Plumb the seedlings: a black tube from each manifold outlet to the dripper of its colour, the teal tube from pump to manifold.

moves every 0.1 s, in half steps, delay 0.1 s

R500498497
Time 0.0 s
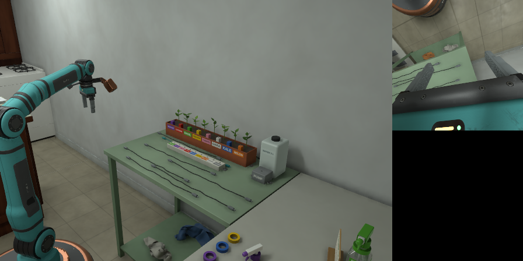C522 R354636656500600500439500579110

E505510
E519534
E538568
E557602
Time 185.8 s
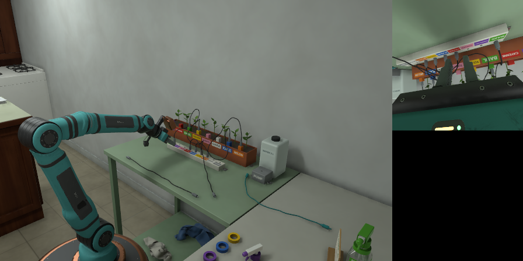C522 R469681645557569545437500578024

R500482422478470523500
R523488415476468524500
R538490411472466525500
R550494406468462524500
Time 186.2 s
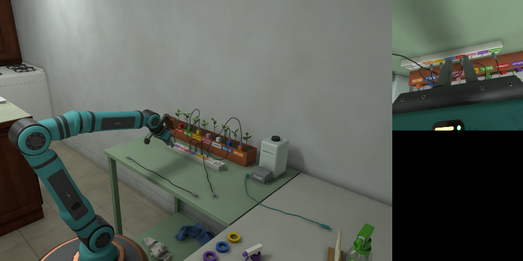C522 R469678631537582544424500565024

R562496401463460524500
R569500400459458524500
R574500399454456521500
R578502398453456518500
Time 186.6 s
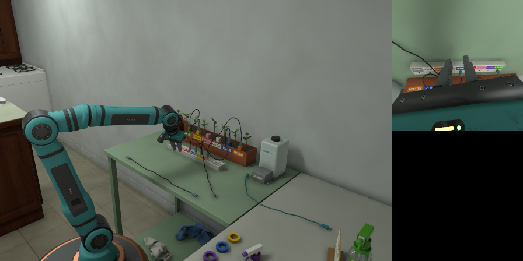C522 R480678614514594530410500543024

R579502400452456515500
R582502401452458513503
R583504402450458508500
R586504401450458504500
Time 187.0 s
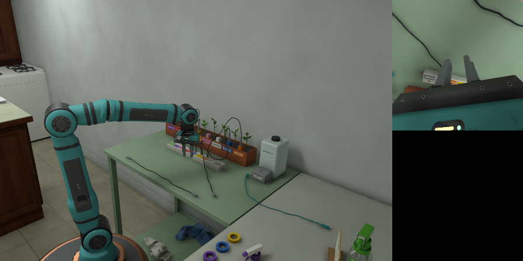C522 R495678596500600505401500517027

R587504399450458501500
R591504397450458497500
R594506398452460496500
R597506398456462493500
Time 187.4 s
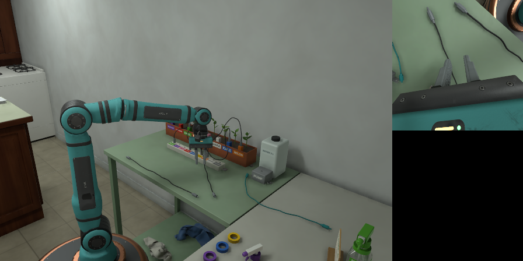C522 R511679578502597476400500490027

R591504407461468491500
R580502417467472490500
R560500436475480492500
R543500456483486493500
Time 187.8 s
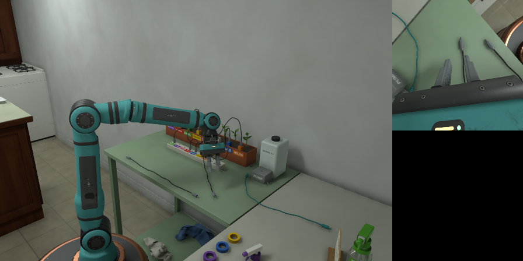C522 R526680562513589457404499471027

R526500477
R509498491
hold
hold
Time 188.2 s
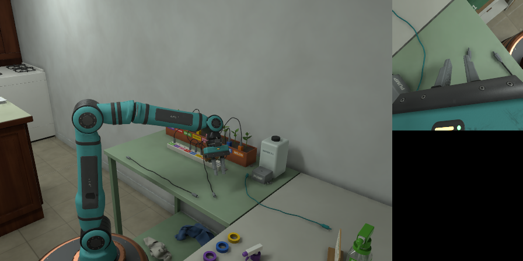C522 R531680558516587453406500467027

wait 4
R497498501
hold
hold
R490518492500504500500
R481542483500510500500
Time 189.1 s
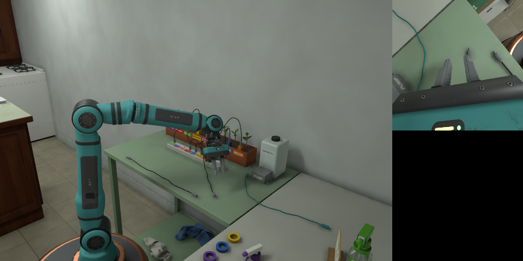C522 R531681558516587453406500467027

R470574471500520500500
R466590468500524500500
R472586473500520500500
R481570483500512500500
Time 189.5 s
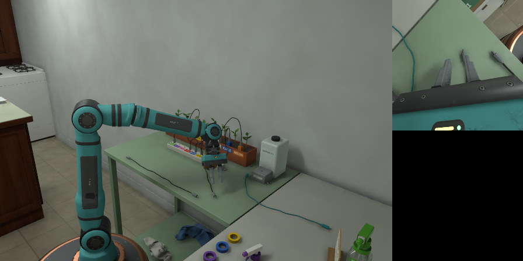C522 R527692554512587451403500477027

R489548492500506500500
R494532499
R496518501
R498508502
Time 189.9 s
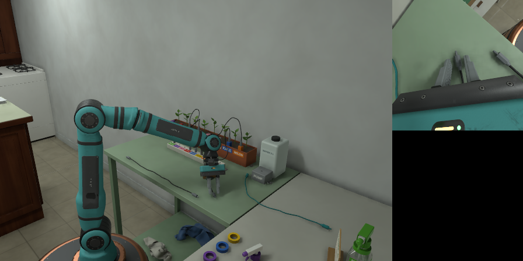C522 R524703552509587451402500482027

hold
hold
R498498500500500500473
hold
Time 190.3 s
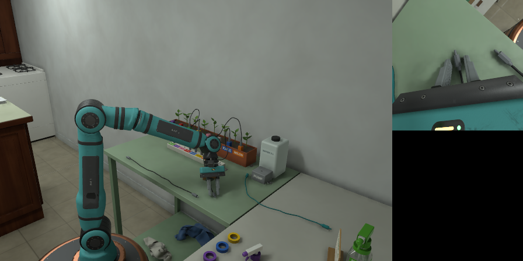C522 R524704552509587451402500482027

hold
R498498500
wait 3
R495484507
R487470518504502501500
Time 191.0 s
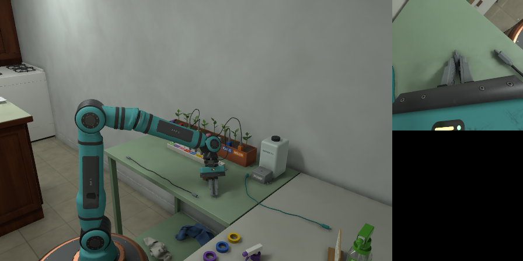C522 R524704552509587451402500482012

R474456542508506501500
R460450564514510502500
R445448590520514501500
R433446610528516502500
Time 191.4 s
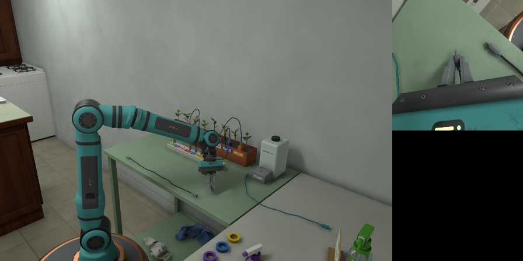C522 R521698558507588454401500485012

R427448620532520502500
R426452623536522504500
R425456623538524503500
R426458624540524501500
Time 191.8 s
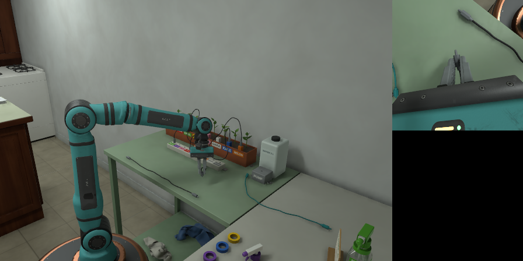C522 R509689579502595470400501497012

R427462624540526498500
R427462623542528496500
R428464624542528495500
R427464622543528492500
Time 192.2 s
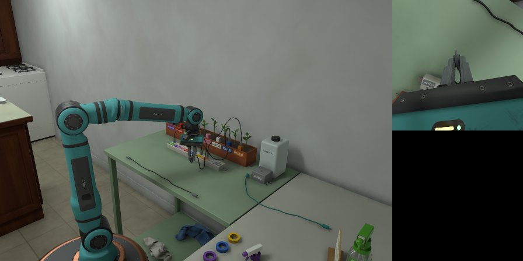C522 R496682601500600493401501513012

R428466622543526490500
R428468622545528488500
R429468624542528487500
R432468626541528485500
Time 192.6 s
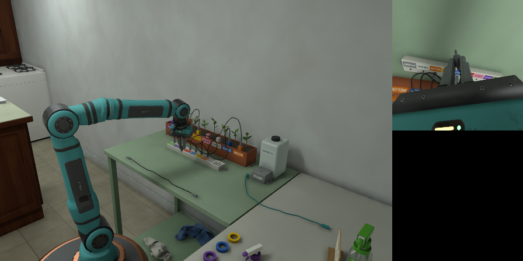C522 R483676623506598518404501530012

R436470628541526483500
R441470628543526482500
R444472632540526482500
R450474634539526480500
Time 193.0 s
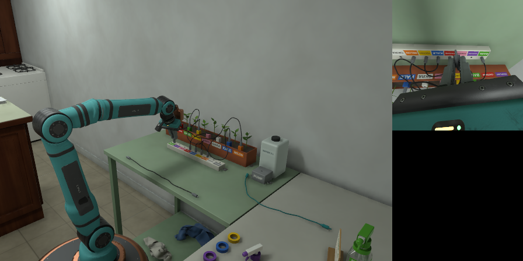C522 R472671646521590539411501546012

R456476638535526477500
R462478639535526476500
R473482645532524476500
R485488649530522477500
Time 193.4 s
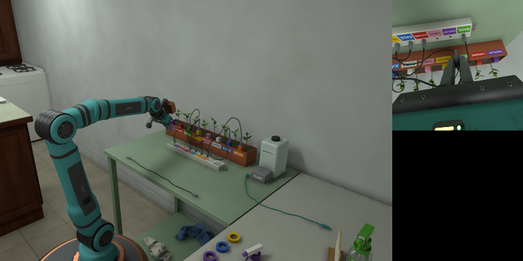C522 R464667670540576552420501560012

R504496650528520477500
R524502645525520478500
R539510626522516479500
R548512602517512483500
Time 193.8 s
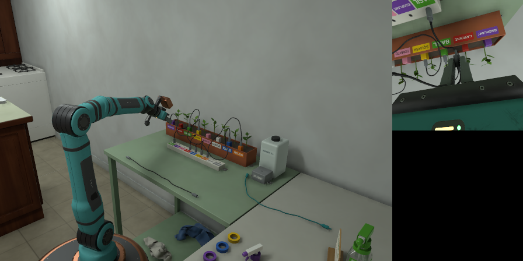C522 R464666697557560556430500571012

R547512569511508488500
R539508543
R522504520503502497500
hold
